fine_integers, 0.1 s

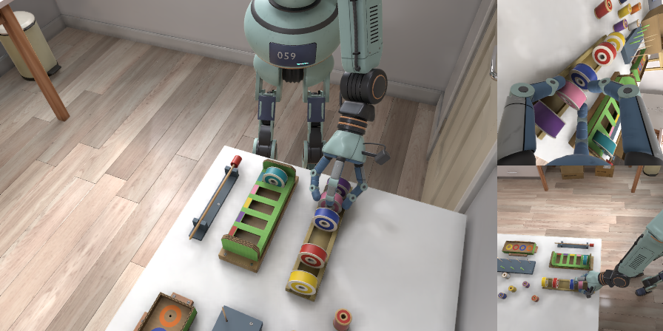R 624 106 57, 70 -21 -68, 6 -93 36, 44, tips 0 -34 146, 19 11 142, -27 21 146. Camera 1127 25 757, -64 -12 -76, -11 99 -6
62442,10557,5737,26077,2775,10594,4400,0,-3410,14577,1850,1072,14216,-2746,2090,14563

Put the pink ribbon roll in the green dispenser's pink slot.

62355,10258,7504,26005,2759,10716,2832,0,-2326,14287,1790,1020,14199,-1831,742,14190
